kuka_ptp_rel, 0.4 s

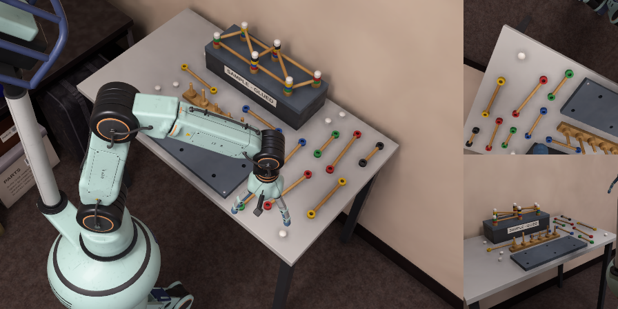R joints 48 5 105 6 65 -140, 287 -304 332, 0 0 -100, 0 100 0, 142, tips 0 -82 147, 71 41 147, -71 41 147. Torso joints 288. Base. Camera -245 -716 1576, 39 39 -83, 70 -71 -1

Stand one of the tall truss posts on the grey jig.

PTP_REL {A1 -0.79, A2 -0.17, A3 0.13, A4 -0.08, A5 -0.04, A6 1.32}
GRIP(124.3)
SET_thumb({thumb_x 0.0, thumb_y 12.0, thumb_z 0.0})
SET_index({index_x -10.0, index_y -6.0, index_z 0.0})
SET_middle({middle_x 10.0, middle_y -6.0, middle_z 0.0})
